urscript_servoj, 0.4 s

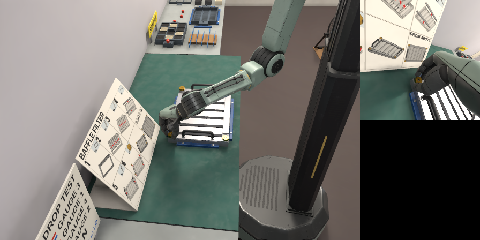R joints -48 10 80 -38 -87 86, 494 274 50, 2 -1 -100, 81 -59 3, 20, tips 20 38 149, 31 76 150, 8 77 150, -13 48 80. Torso joints 811. Base. Camera 159 1151 976, 23 -70 -67, -96 -26 -6
servoj([-0.8429, 0.1735, 1.4035, -0.6700, -1.5154, 1.4948])
rq_move(211)
set_thumb([0.020, 0.038, 0.149])
set_index([0.031, 0.076, 0.150])
set_middle([0.008, 0.077, 0.150])
set_ring([-0.013, 0.048, 0.080])
set_torso([0.811])
set_base([0.000, 0.000, 0.0000])

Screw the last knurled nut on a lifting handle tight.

servoj([-0.8464, 0.1886, 1.3841, -0.6715, -1.5369, 1.5270])
rq_move(253)
set_thumb([0.023, 0.066, 0.139])
set_index([0.029, 0.065, 0.147])
set_middle([0.007, 0.063, 0.145])
set_ring([-0.013, 0.048, 0.073])
